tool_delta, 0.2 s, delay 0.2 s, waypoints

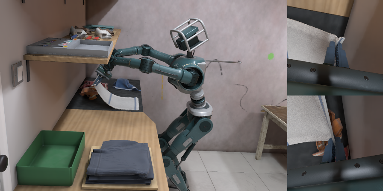R -318 525 2091, -57 82 -2, -82 -57 -4, 4. L -301 534 1853, -56 83 -2, -83 -56 -2, 5. Base. Camera 1516, 2 31 95, 100 -6 0

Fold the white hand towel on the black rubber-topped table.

R500500499499500500503 L500502498499500500502 B500500500
